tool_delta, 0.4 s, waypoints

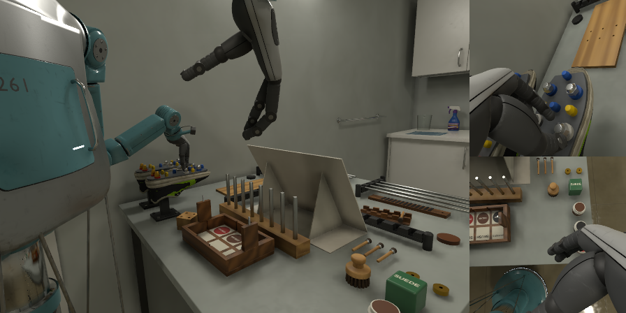R -20 -8 393, -68 66 32, 71 69 10, 96, tips 15 -12 123, 21 106 124, 4 106 125. L -207 219 1030, 1 100 0, -6 0 -100, 12, tips 15 -28 125, 16 -66 125, 6 -44 74. Base. Camera 416, -1 18 98, 100 4 0

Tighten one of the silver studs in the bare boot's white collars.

R500500500t500500500i500500500 L501502504501499393501t500500500i500500500m500500500 B500500500
